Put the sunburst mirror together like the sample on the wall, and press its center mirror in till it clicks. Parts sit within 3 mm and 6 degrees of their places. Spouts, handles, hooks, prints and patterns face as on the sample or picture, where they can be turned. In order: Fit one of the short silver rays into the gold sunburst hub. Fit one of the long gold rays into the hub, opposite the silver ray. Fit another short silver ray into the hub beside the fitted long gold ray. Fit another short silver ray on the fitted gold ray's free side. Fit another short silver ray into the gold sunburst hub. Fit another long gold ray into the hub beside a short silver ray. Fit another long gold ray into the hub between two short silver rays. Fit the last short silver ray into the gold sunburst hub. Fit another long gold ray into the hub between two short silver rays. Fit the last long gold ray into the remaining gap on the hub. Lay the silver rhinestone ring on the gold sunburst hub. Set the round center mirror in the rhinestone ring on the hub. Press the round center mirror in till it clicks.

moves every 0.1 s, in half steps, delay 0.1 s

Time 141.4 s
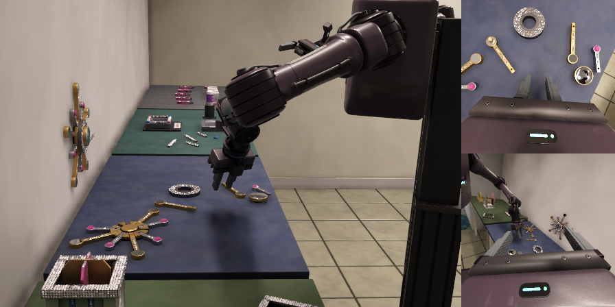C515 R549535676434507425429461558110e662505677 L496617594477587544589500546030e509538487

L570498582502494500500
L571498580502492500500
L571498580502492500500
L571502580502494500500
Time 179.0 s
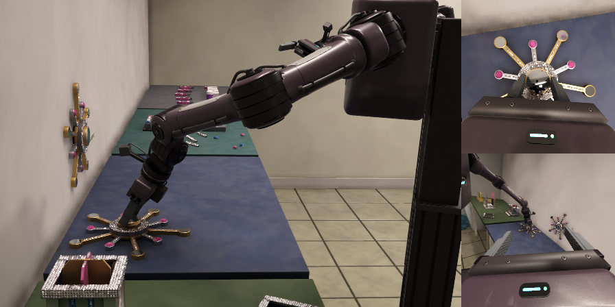C515 R549535676434507425429461558110e662505677 L438626550452587511521499598051e512538483

hold
hold
L500508498
L500516498
L502524499
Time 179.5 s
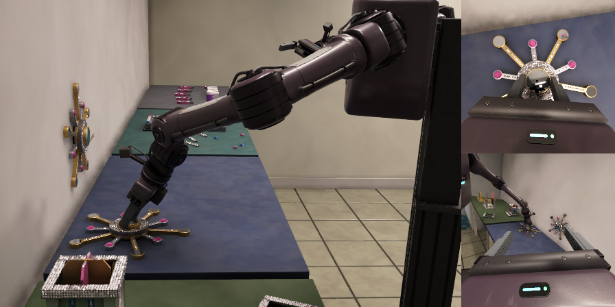C515 R549535676434507425429461558110e662505677 L437627550451587511521499598051e512538484

L502530499
hold
L503530497
hold
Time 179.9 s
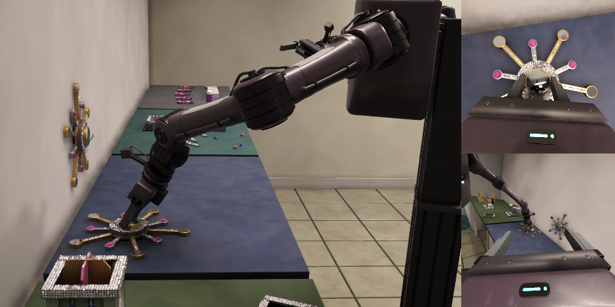C515 R550535676434507425429461558110e662505678 L437627550450586511521500598051e512539484

hold
L502514499
L502500499
L502492499
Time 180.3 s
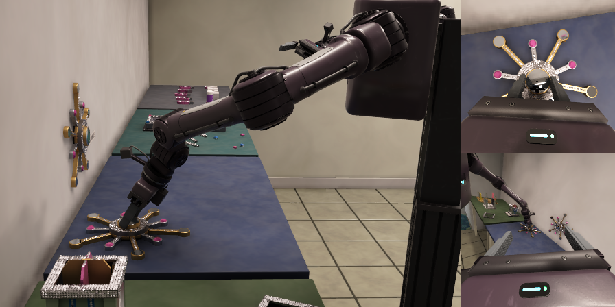C515 R549535676434507425429461558110e662505678 L437627550451586511521500598051e512539484

L502488499
hold
L502488499
hold
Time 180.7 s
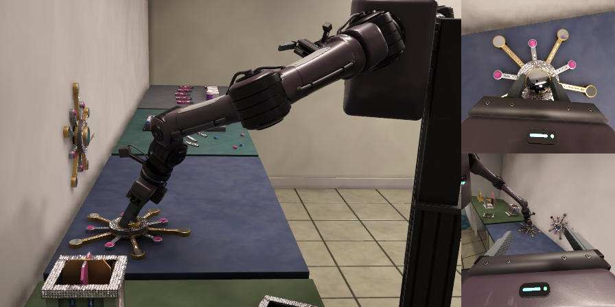C515 R549535676434507425429461558110e662506677 L438626550452587511522499598051e512538483

hold
hold
hold
L502500500
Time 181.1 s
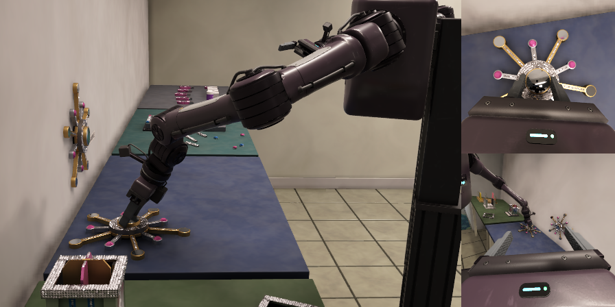C515 R549535676434507425429461558110e662505677 L437626550452587511521499598051e512538483

L502504499500500502520
L502504499
L502500499
hold
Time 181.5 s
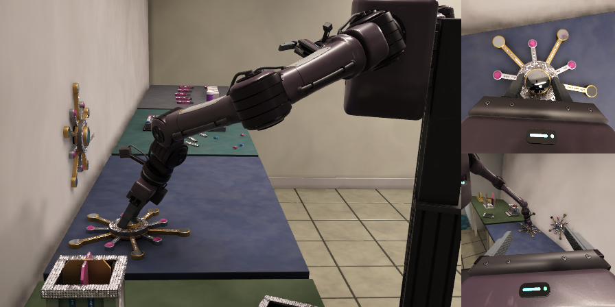C515 R549535676434507425429461558110e662505677 L437626551451587511521500598065e512538484

hold
hold
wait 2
L502486499
L505470497
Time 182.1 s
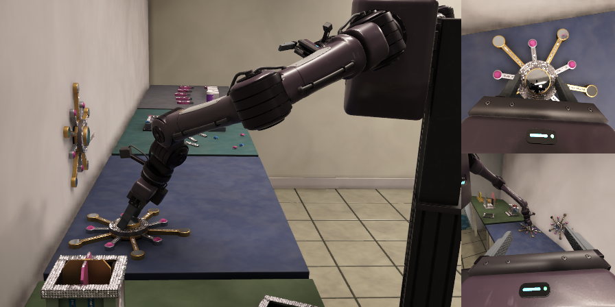C515 R549535676434507425429461558110e662505677 L437627550451587511521500598071e512538484

L514448495
L527432492
L542428490
L552432489
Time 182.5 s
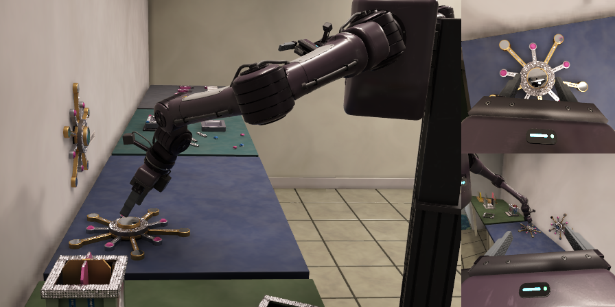C515 R549535676434507425429461558110e662505677 L440616550451586511521500598071e513534480

L555438487e516468471
L550446488500500498500
L537460491
L524476494
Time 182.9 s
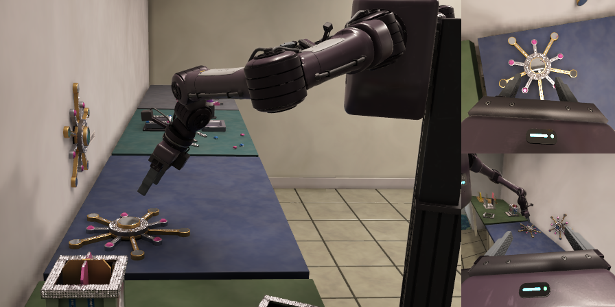C515 R549535676434507425429461558110e662505677 L452602547451586511522500598071e517528472

hold
L502498499
hold
L502498499
